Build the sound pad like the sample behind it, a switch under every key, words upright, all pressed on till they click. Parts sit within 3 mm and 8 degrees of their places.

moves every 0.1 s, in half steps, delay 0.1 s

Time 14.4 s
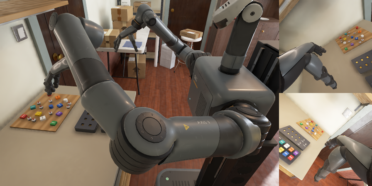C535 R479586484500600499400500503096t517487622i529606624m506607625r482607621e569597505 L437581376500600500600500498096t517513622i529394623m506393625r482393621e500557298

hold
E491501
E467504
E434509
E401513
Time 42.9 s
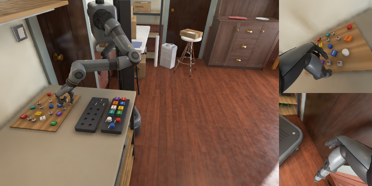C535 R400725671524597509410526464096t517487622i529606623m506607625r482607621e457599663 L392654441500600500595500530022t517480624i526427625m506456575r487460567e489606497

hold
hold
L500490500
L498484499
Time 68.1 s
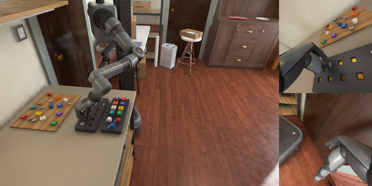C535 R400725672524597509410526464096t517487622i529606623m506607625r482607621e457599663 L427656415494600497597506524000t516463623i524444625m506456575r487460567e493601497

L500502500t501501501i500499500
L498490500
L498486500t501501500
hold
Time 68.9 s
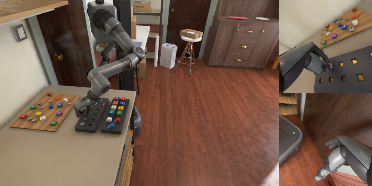C535 R400725671524597509410526464096t517487622i529606623m506607625r482607621e457599663 L426653415496600499597504524000t517464624i524443625m506456575r487460567e494600496

L500496502t499502500i500497500
L499484502t500509500i501491500
L495472503500502500500t500511500i501489500
L475462514500508500500t500509500i501491500
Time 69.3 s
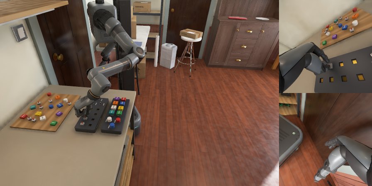C535 R400725671524597509410526464096t517487622i529606623m506607625r482607621e457599663 L426651415496600499597505524004t517468624i525439625m506456575r487460567e495599496

L450458530501514498500
L428464544501518498500
L416474553500522498500
L411484556500524498500
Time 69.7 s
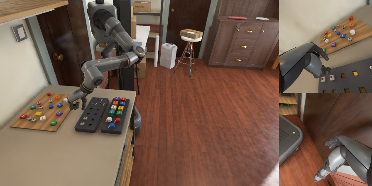C535 R400725671524597509410526464096t517487622i529606623m506607625r482607621e457599663 L414643422497600499599503513014t517474624i525432625m506456575r487460567e493598493

L409490557502524500500e476498469
L410494554502524500500
L410498554500524500500
L409502557500524500500
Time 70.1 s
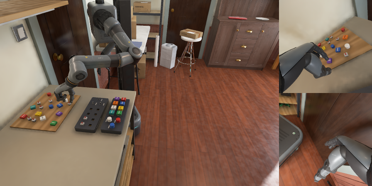C535 R400725671524597509410526464096t517487622i529606623m506607625r482607621e458599663 L395641434498600500600502495014t517475624i525432625m506456575r487460567e487598485

L411506556500524498500
L410512554500524498500
L412516554500524500500
L417520551500522500500
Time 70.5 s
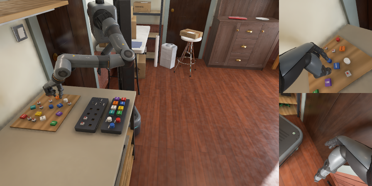C535 R400725671524597509410526464096t517487622i529606623m506607625r482607621e458599663 L375643447500600500597500477014t517475624i525432625m506456575r487460567e475599478

L425526547500520500500
L439532537500516500500
L457534527500510500500
L477530514500506500500
